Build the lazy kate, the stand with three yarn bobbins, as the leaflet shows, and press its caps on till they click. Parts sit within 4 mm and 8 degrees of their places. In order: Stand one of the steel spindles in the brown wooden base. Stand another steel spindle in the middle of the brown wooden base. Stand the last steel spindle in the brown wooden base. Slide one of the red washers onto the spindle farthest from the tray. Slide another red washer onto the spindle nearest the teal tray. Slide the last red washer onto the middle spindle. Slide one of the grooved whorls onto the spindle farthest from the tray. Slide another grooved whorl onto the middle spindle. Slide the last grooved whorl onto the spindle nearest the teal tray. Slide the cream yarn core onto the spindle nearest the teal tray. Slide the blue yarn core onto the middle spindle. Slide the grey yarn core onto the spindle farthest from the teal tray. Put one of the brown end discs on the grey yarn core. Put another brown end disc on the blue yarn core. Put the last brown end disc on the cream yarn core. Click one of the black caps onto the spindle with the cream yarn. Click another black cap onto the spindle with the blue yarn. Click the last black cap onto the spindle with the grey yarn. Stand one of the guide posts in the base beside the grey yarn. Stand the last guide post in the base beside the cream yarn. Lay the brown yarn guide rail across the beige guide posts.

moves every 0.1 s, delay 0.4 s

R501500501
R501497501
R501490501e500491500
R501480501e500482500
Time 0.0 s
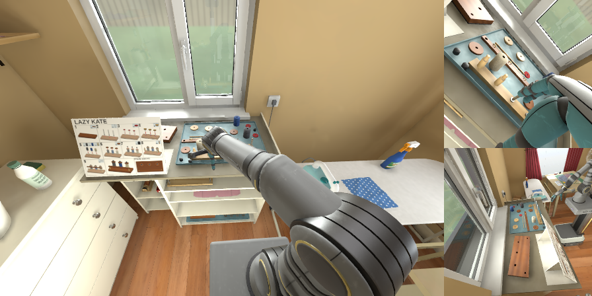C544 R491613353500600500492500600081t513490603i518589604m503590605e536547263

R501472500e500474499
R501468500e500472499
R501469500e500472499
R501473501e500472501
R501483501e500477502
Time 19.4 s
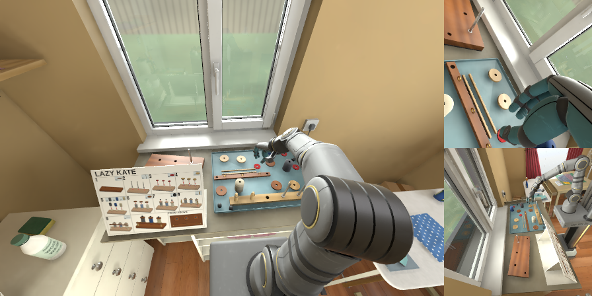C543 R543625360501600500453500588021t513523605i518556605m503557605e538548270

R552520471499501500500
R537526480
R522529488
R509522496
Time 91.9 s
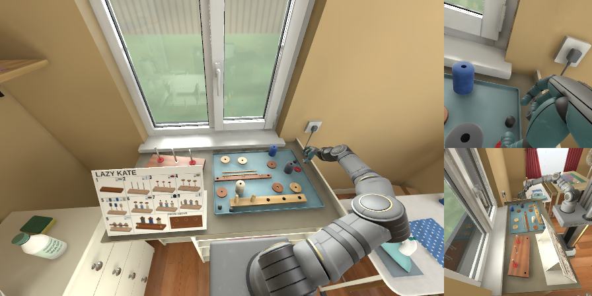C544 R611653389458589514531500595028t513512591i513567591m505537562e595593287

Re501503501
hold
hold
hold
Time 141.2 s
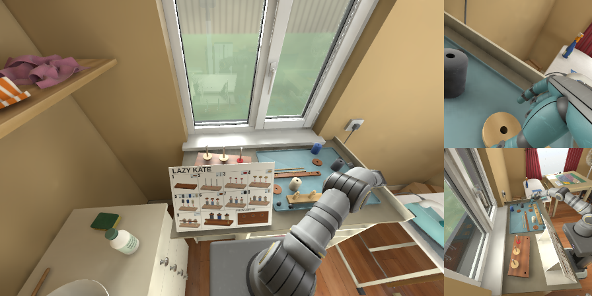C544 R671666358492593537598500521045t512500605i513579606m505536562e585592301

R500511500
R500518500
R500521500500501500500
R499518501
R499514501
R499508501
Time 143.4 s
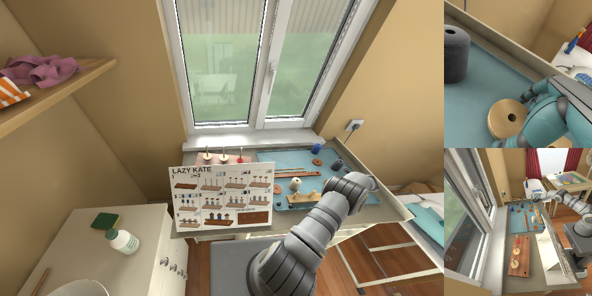C544 R671675358492593537598500520037t512505605i513572606m505536562e587597301

hold
Rt501512499m500500497
hold
R499493500
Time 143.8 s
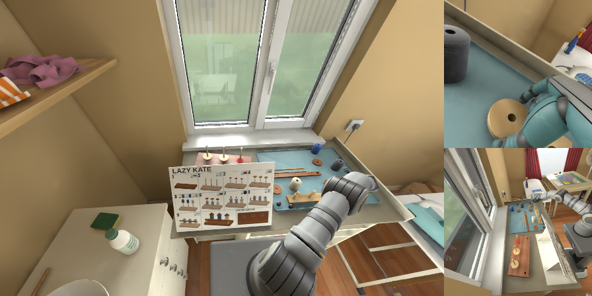C544 R671675358492593537598500520035t513506605i513571606m505536558e587597301

R498483501m500501498
R492476503500497500500
R484478505500493500500
R472481510500488500500
R460483514500483500500e491469490
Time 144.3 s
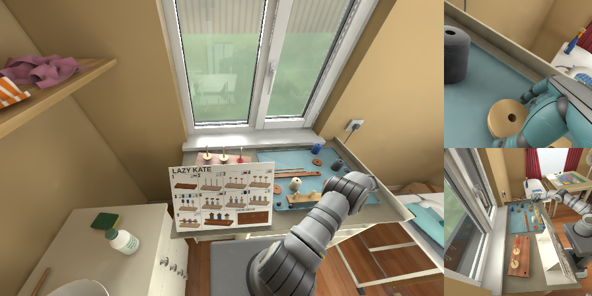C544 R671674358492593537598500520035t513506604i512571606m505536555e587597301

R449482518500479500500
R442481520500476501500
R439481521500475501500t499514499i501487499m500501499
R438481521499474501500
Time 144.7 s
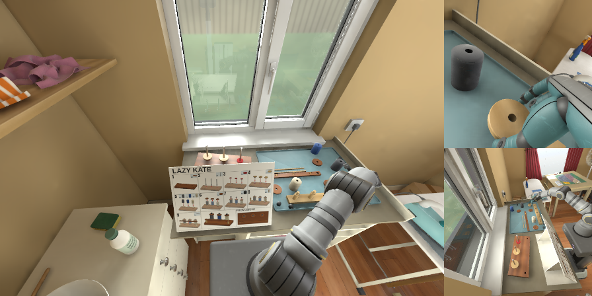C544 R665667360490593536596500528035t513506604i512571606m505537553e585590300

R438481521499474500500
R438481521500474500500
R438481521500475501500
R438480522500475501500
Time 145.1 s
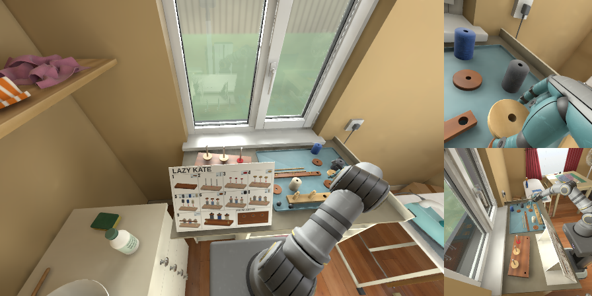C544 R646661366480593532585500552035t512507604i512570606m505538553e581579295

R438480522500474501500
R438481522500474501500
R438481521500474501500
R438481521500475500500t502513499
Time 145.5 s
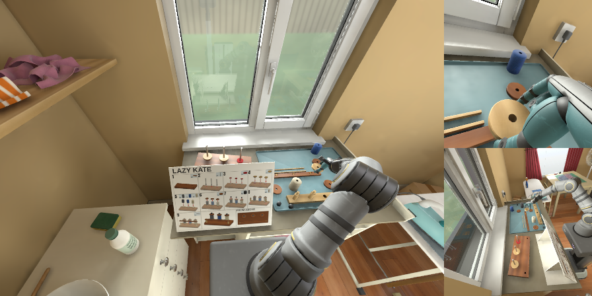C544 R625655373472593525567500574035t511507604i512570606m505538552e577572292

R438480522500475500500
R438481522500475500500
R438481522500475501500
R438481522500475501500
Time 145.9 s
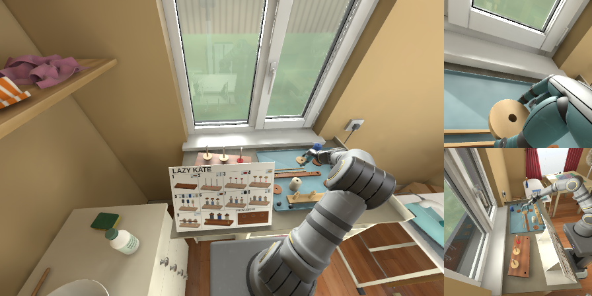C544 R604648380466593516542500591035t511507604i512570606m505538552e572568292

R438480522500475501500
R438481522500475500500
R438481521500475500500
R438481521500475500500
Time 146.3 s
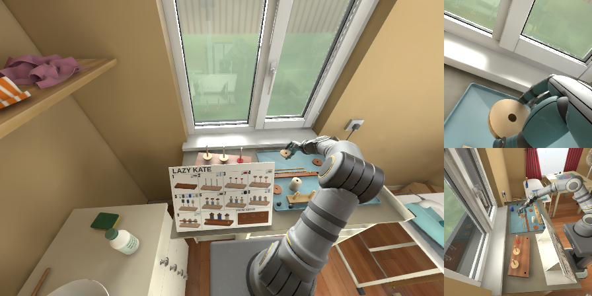C544 R584642386463593506514500599035t512507604i512570606m505538552e568566294

R438481521500475500500
R438481522500475500500
R444483520500477501500
R452485517500480501500
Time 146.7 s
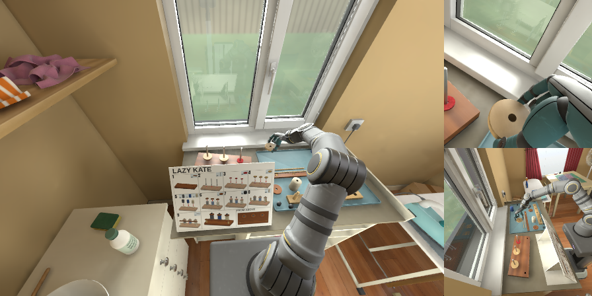C544 R563636393463593495486500599035t512507604i512570606m505538552e564568299

R464492512500485501500
R475501508500490500500
R485506505
hold
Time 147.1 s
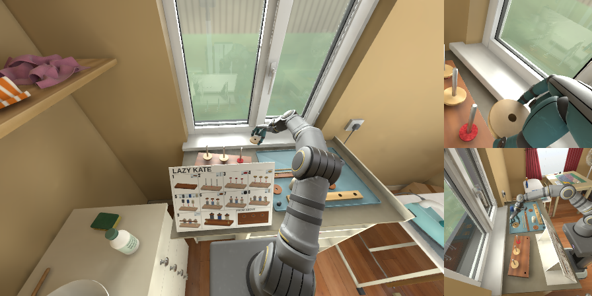C544 R543630400466593484459500591035t512507604i512570606m505538552e559573307

R498503501
hold
hold
hold
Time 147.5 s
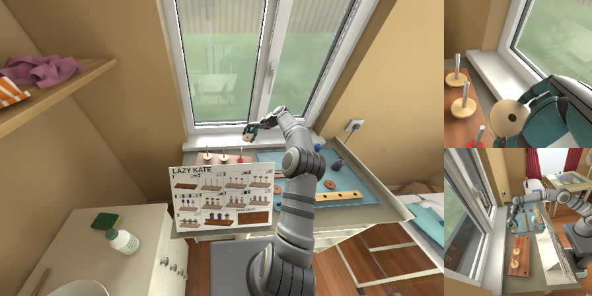C544 R535630402468593480448500586035t512507604i512570606m505538552e556579313

R500499500500499500500
hold
R498503498t500513499
R493509494501500501500
R488515490
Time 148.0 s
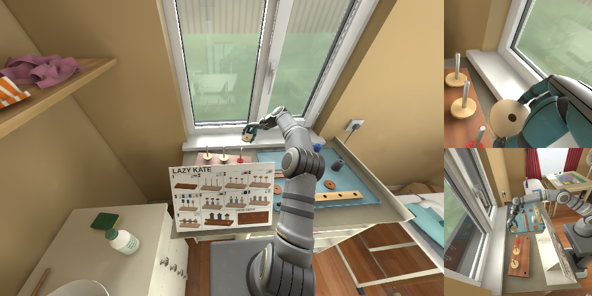C544 R534630402468593480448500586035t512507604i512570606m505538552e556580313

R485519487501501502500
R486519488
R490518491501500501500
R494515495
